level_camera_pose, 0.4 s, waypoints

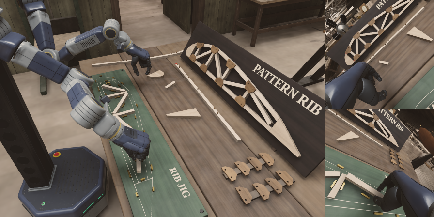R -89 603 513, 0 100 0, 100 0 9, 3, tips 15 33 124, 16 57 126, 7 45 63, -10 43 56, -22 41 51. L -107 575 993, -1 100 0, -98 -1 -18, 14, tips 15 -26 124, 15 -68 126, 7 -43 74, -10 -40 66, -21 -39 60. Base. Camera 659, -1 62 78, 100 2 0
R478651378500600500600500509003t500500500i500500500m500500500r500500500l500500500 L473644498499600500402499482014t500500500i500500500m500500500r500500500l500500500 B500500500

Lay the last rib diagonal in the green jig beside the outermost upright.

R478651378500600500600500509000t502517495i504483493m500499501l501499501 L498643503500600500408500540016t500502500i500499499
